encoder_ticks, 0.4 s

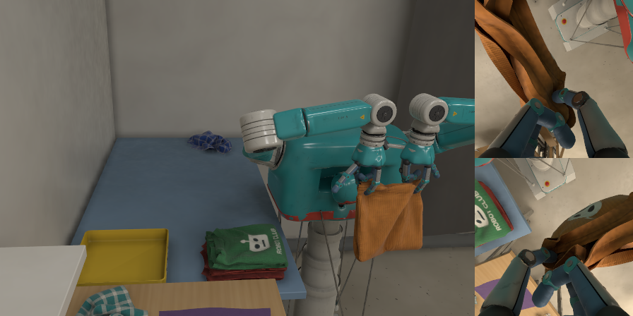R joints 115 44 -65 107 121 -98 75, 336 -65 303, -1 0 -100, 95 30 -1, 3, tips 0 -4 120, -17 0 79, 0 13 125, -98 0 106. L joints 120 47 -72 107 124 -94 106, 340 69 304, -1 0 -100, -95 -30 1, 7, tips 0 6 122, -17 0 79, 0 -14 125, -98 0 106. Torso joints 353. Base. Camera 1251 -583 786, -91 18 -38, 17 98 4
3355,2552,1310,3266,3422,930,2900,3,0,-4,120,-17,0,79,0,13,125,-98,0,106,3410,2583,1233,3264,3457,981,3253,7,0,6,122,-17,0,79,0,-14,125,-98,0,106,353,0,0,2048

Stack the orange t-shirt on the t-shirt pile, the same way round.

3357,2553,1312,3272,3424,931,2905,0,0,0,118,-17,0,80,0,1,119,-98,0,106,3413,2584,1235,3270,3459,982,3259,0,0,0,118,-17,0,79,0,-1,119,-98,0,106,353,62,0,2048
